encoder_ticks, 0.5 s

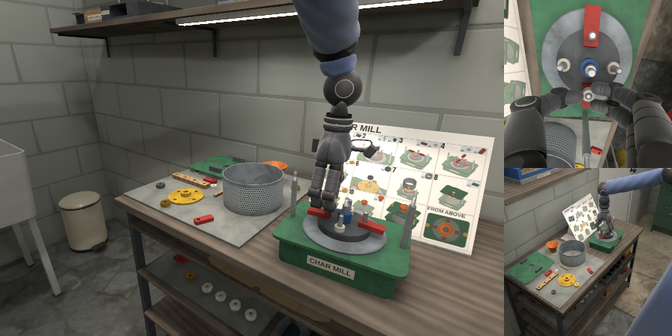R joints 107 40 -126 80 -70 18 -71, 868 -430 125, -5 -2 -100, -94 -33 6, 10, tips 0 -19 159, 15 13 160, -15 14 160. Torso joints 739. Base. Camera 351 -758 433, 61 71 -35, 76 -65 1
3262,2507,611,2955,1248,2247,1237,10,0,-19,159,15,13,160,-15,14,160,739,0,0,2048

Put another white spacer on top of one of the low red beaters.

3249,2507,612,2953,1258,2240,1238,0,0,-15,158,15,9,158,-15,10,158,739,0,0,2048
